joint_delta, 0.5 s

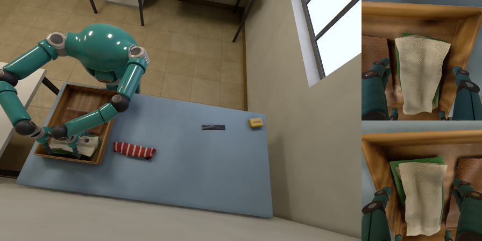R joints 107 55 -78 78 96 -87 -134, 586 -182 84, -3 0 -100, -100 -2 3, 126, tips 0 -73 146, 12 72 146, -12 72 146. L joints 116 26 -82 57 -82 86 56, 588 -21 86, -1 -1 -100, 100 0 -1, 126, tips 0 74 146, 12 -73 147, -12 -73 147. Torso joints 412. Base. Camera 764 495 1117, -38 4 -92, -13 99 10

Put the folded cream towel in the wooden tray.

R499492501495502498501500t500500500i500500500m500500501 L498495500492502503496500t500500500i500501500m500500500
